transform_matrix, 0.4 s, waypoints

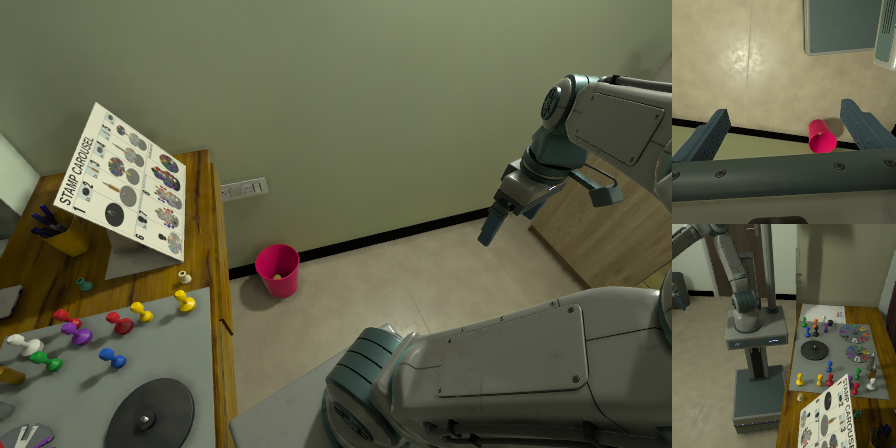R 146 -346 276, 0 0 -100, 0 100 0, 110. Base. Camera -5 109 697, 56 -34 -75, -52 -85 0
matrix: -1.000 -0.001 -0.004 0.146 -0.001 1.000 0.000 -0.346 0.004 0.000 -1.000 0.276; gripper: 0.110
base: 0.000 0.000 0.000

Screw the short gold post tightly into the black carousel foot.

matrix: -1.000 0.000 0.000 0.143 0.000 1.000 0.000 -0.346 0.000 0.000 -1.000 0.277
base: -0.002 0.000 0.055
